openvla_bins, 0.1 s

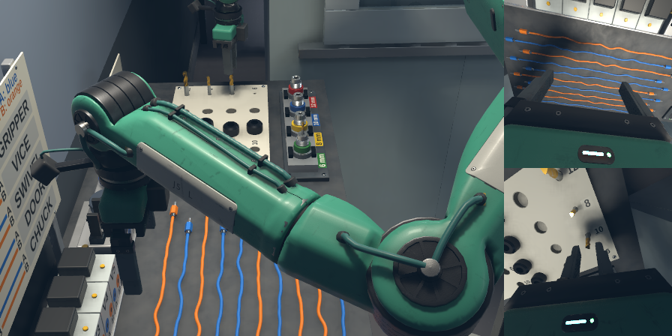R -54 -254 1579, 2 81 59, 26 -57 78, 25. L -144 106 812, 3 81 59, 1 -59 81, 110. Base. Camera 1676, -2 -81 -59

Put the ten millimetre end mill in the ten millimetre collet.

128 132 131 128 128 128 58 128 128 128 128 128 128 255 128 128 128
